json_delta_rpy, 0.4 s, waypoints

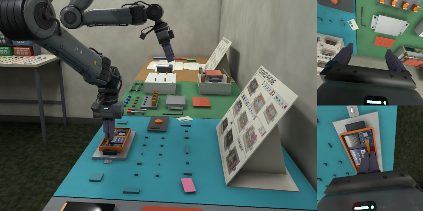R 81 -166 44, -1 0 -100, -100 1 1, 6. L 276 248 256, 34 0 -94, 0 100 0, 94. Base. Camera 313 -1079 458, -6 95 -31, 100 7 1

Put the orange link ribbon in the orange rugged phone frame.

{"right": {"position": {"x": -0.1, "y": -0.3, "z": -1.1}, "rotation": {"roll": -0.1, "pitch": 0.0, "yaw": 0.0}, "grip": 0.13}, "left": {"position": {"x": -0.1, "y": 0.1, "z": -0.1}, "rotation": {"roll": -0.1, "pitch": 0.0, "yaw": 0.0}}}
